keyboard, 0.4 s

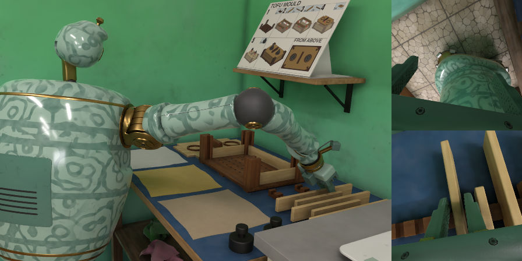R 426 448 1099, 55 79 28, 44 1 -90, 23. L -472 669 1302, 0 100 0, 97 0 -23, 110. Base. Camera 1307, 1 23 97, 100 -2 0

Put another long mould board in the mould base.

R> x23
